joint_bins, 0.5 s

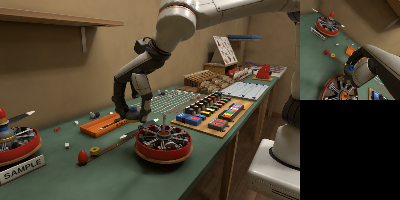R joints -55 10 95 -55 71 49, 479 425 122, -2 -4 -100, 100 -1 -2, 47, tips 21 32 176, 34 100 178, 9 101 178, -15 61 80, -31 59 72. Torso joints 327. Base. Camera 111 821 334, 59 -76 -29, -79 -62 1

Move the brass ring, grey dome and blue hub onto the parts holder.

140 170 102 132 105 136 62 128 128 128 128 128 128 128 128 128 128 128 128 128 128 128 128 128 128 128
